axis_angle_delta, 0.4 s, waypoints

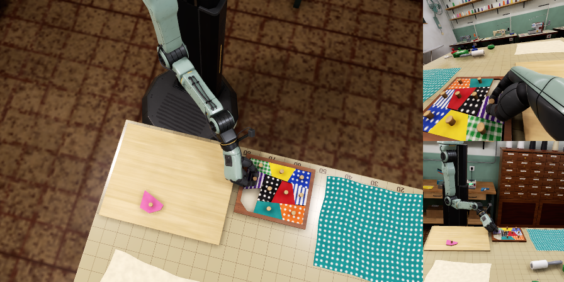R 372 503 34, -8 69 -71, 99 12 0, 2, tips 20 40 148, 22 68 150, 8 52 83, -13 50 74. Camera 655 457 1411, -24 -11 -96, -45 90 1

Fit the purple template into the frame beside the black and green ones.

position: -0.1 -0.3 -0.3; rotation: -0.85 -0.52 -0.05 0.5; gripper: 0.0; thumb: 0.1 0.3 -0.1; index: 0.0 -0.3 -0.1; middle: 0.0 0.0 0.0; ring: 0.0 0.0 0.0
